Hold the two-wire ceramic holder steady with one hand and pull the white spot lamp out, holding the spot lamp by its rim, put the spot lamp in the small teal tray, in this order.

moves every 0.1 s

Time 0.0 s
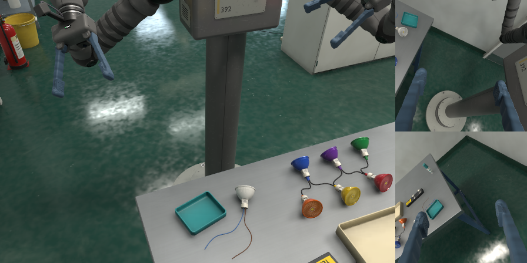C541 R431612412520558421406535502124e401640511 L579598460419558491467467588124e660623513

R500500500500500500497 L500500500500500500495
R504503495500499501500 L499501493500499500500
R510508488500497502491 L496503482499496499485
R519515477499495504500 L493507465498493497500
R528522469499493506494 L490510450498490496477
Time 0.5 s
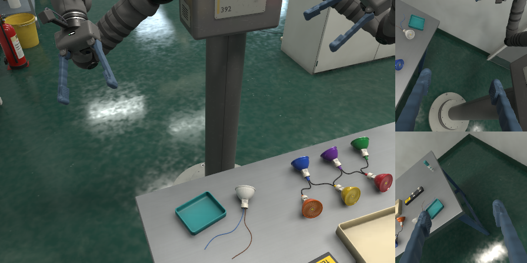C541 R435616406522559422405532498110e402641508 L577599452421559486462469587103e659622510

R536527464498492507500e514513472 L488512440497487496500e485498470
R540529463498492507494e517515470 L487513436497486496490e482499469
R543529466498493506500e520516471 L486514436497485495500e480499469
R545530469498494506495e521515473 L486515436497485495490e480498469
R547530472498494506500e524516476 L485516436497484494500e478498470
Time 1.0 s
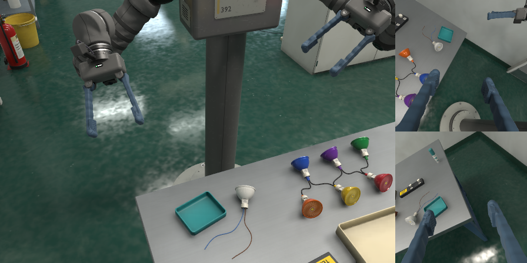C541 R453629390524560424403522487098e408646495 L570606424430564469443475578080e651621496

R549530474497495506494e527518477 L484517437497484494490
R550529477497496505500e530519479 L483518438498484494500
R552529480497497505494e534520481 L483520439498483494491
R553528484497497505500e537521483 L482522439499483493500
R554528487497498505494e541521486 L480524441499483493490
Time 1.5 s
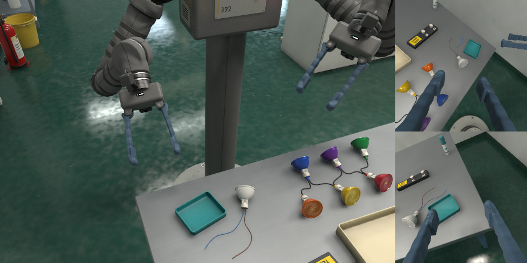C541 R476642380523559423403512481081e422655485 L562615396446570453424483562055e639619482

R555527490497499504500e543521490 L478526443500483492500e472485470
R556526493497500504494e545521493 L476529446501482492490e476475471
R557525497496501504500e547520498 L475532450502481492500e475467470
R557525501496503504496e548519502 L472536454503482492494e469465469
R557523505495505503500e550518506 L469539460505482492500e460464468
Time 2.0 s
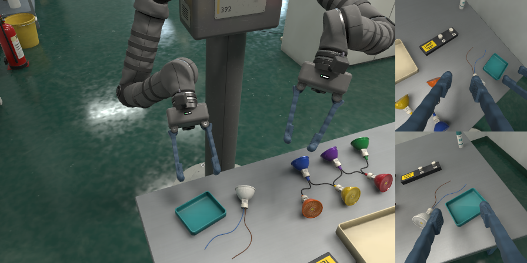C541 R501654378517557420402504483070e442664482 L550629373469577444408491539034e626608469

R556521509495507503500e551516510 L465542466507483492500e451463468
R555518515494510503500e554515516 L462545475509484492500e442465471
R552516521492513503500e555513522 L460546483511486492500e433468475
R543511524492514502500 L462543490511488493500e430478481
R531506523492514501500 L465537496511490495500
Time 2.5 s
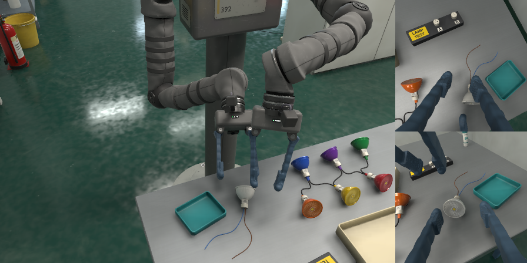C541 R524662385500549413400499500070e467670489 L533649364490588453402498518034e599594457

R519502519494512500500 L471529500509493497500
R512501515495509499500 L476522503508495498500
R506500510497506499500 L485514503
L492507502
hold
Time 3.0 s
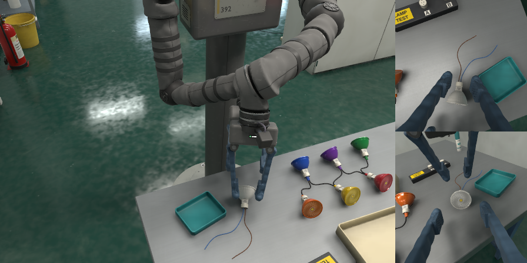C541 R528662390490544411401500511070e476671495 L525656365495592461401500512034e581593456

hold
R500500500 L499500500
hold
R500500498 L499506500501500500500
R500501495500501500500 L499515500503501499500
R499502490 L499523501504501499500
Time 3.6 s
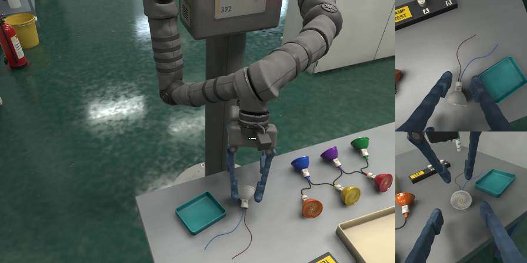C541 R528662390490544411401500512070e477671494 L525659365495592462401500512034e579594456

R498504486 L500525501
R498505483500501500500 L499523502502501500500
R498506482 L500520501
R498506481 L500515501
R497507482 L500512501500500500466
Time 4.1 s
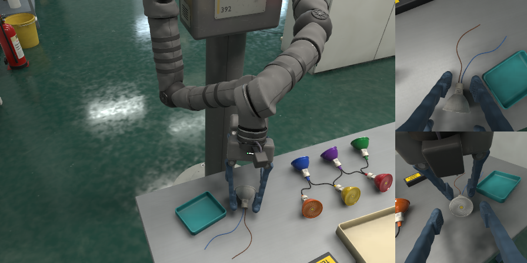C541 R527664382488544411401500513070e477670490 L525668366495594465401500513034e575599457

R498507484 L500507501
R498506486500500500500 L500503500
R499505489
R499504492
R500503495
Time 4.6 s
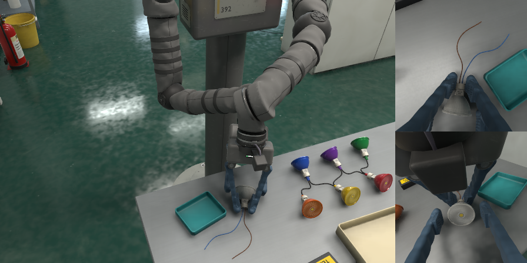C541 R526667376488544411401500513070e476669485 L525670366495593465401500513016e575600457

hold
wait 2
R499500500500500500460
R500500500500500500460
R500500500500500500460
hold
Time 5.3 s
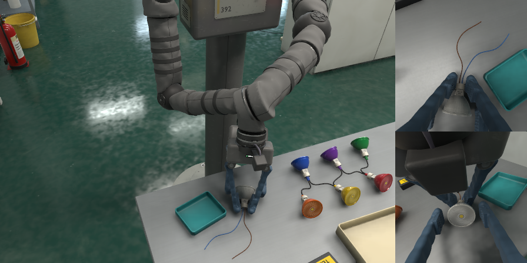C541 R526667376488544411401500513057e476669485 L525670366495593465401500513015e575600457

R500500500500500500460
R500500500500500500490
R500500501500500500490
R500499503500500500490
R500498505
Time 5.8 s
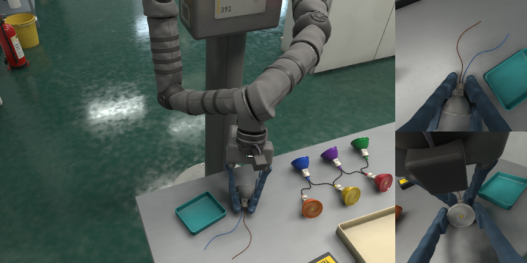C541 R526667376488544411401500513044e476669485 L525670366495594465401500513015e575600457

R501497507
R502496509
R503495512
R503495514 L501501497
R502497515
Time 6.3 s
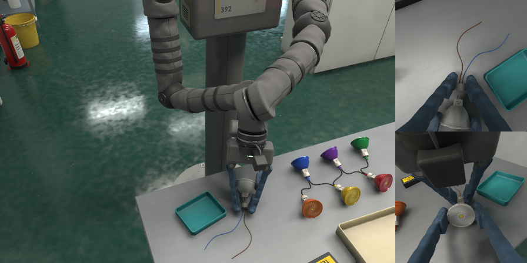C541 R527666380488544411401500513044e476670488 L525670366495594465401500513015e574600457

R501499512
R501500508
hold
hold
R500499501 L500500500500500500520
R496496505
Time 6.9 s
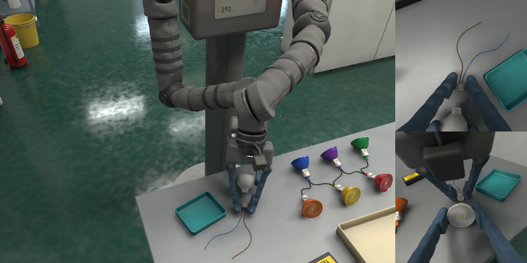C541 R527665383488544411401500513044e476671490 L525670366495593465401500513015e574600457

R491492509501499500500
R481488513502496500500
R473486513504493501500
R466486507505490501500
R464488500507489501500 L500498500
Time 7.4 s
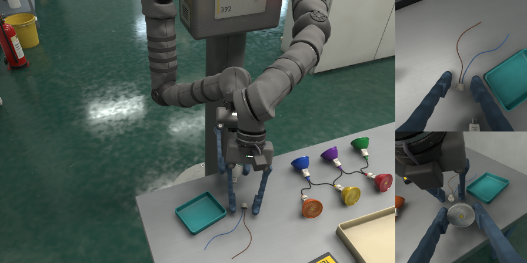C541 R518661388495547412400499506044e468671493 L525670366495593465401500513035e574600457

R464491490507488500500 L501491501
R467494483507488500500 L503480502
R471497476506489500500 L510468503497502501500
R475499470505490500500 L518460505495504501500
R480502466504493500500e474487474 L529459507492506502500
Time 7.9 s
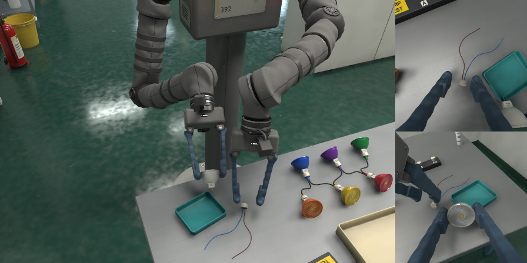C541 R504658380510556418401499488044e451667486 L528660367494592462401500515035e585595456

R483503464503495500500e481487475 L536462508490508503500
R488504467502497500500e488489478 L542468510488509504500
R492504471e492491482 L546474511487510504500
R495504477500499500500e496493486 L546479513486511504500
R497503483e498496491 L545482514486511504500e568516533
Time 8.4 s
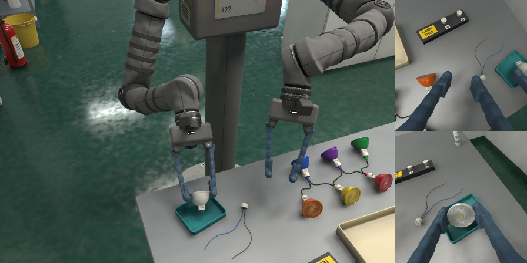C541 R498660366514559420402500482044e445662476 L546646371483583446404499529035e619595462

R498501490 L538486513489510504500
L529490510491507503500
L516495506495504502500
L507499503
hold
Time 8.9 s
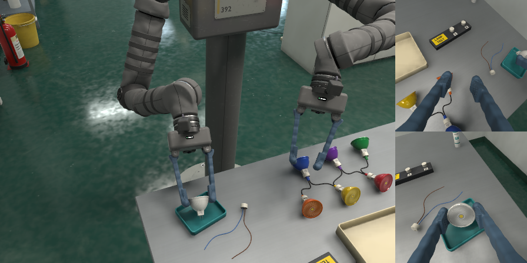C541 R498660363515558420402500482044e445662475 L557642375474575439408500538035e635600472

hold
R501506500
R501512500
R500515501
R500513501499500500500
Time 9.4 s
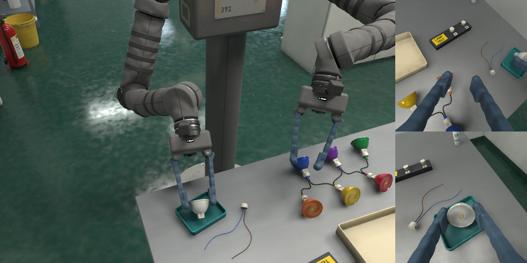C541 R498664363514558420402500482044e444662476 L558642375474575439408499538035e635599471

R500510500
R500507500
R500504500
hold
R500501500
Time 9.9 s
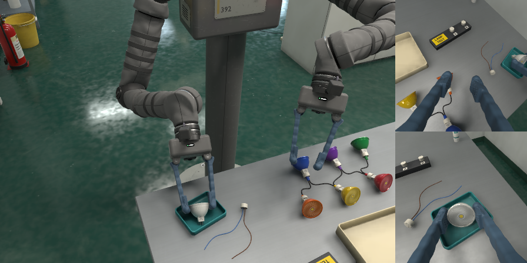C541 R498667364514558420402500482044e443662477 L558642375474575439408499538035e635599471

hold
hold
R500500500500500500513
hold
hold
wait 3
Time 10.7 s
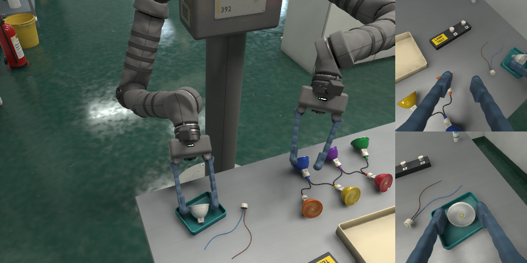C541 R498667363514558420402500482057e443662477 L558642375474575439408499538035e635599471

R500499501
R499491503
R499482506e503500498
R497470512e504500497
R497461520e505501497
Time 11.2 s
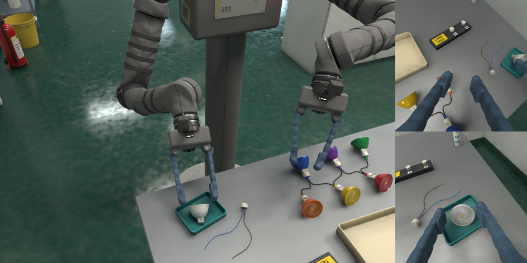C541 R497659367514558420402500482057e444662477 L558642375474575439408499538035e635599471

R494454528e506501498
R493453533e508502498
R493459532e509502498
R495469526e509502498
R497482515
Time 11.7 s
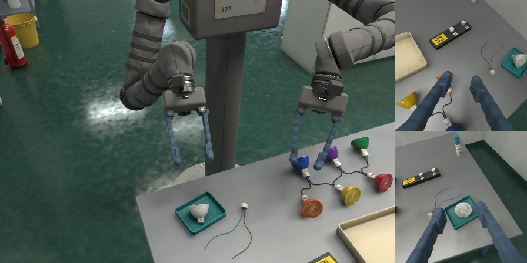C541 R495641380515557419402500482057e446663477 L558642375474575439408499538035e635599471

R499493507
hold
hold
hold
hold
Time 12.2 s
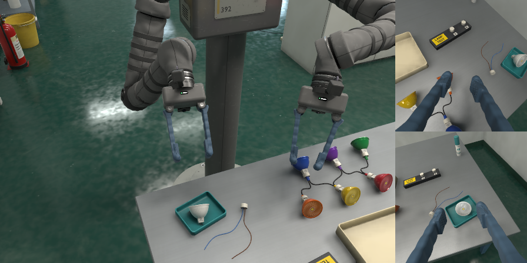C541 R495641381514558420402500482057e447663476 L558642375474575439408499538035e635599471

hold
hold
hold
hold
hold
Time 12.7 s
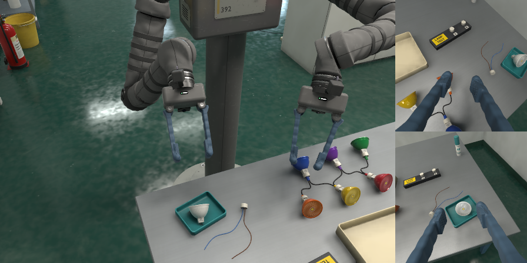C541 R495641381514558420402500482057e447663476 L558642375474575439408499538035e635599471

done
